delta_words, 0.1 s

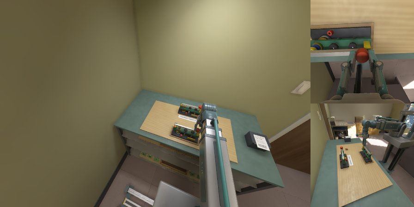R 332 694 446, 0 100 0, 93 0 -36, 28. Base. Camera 844, 0 69 73, 100 0 0

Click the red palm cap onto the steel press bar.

R down 1 tipaway 0 open 11 B500500500
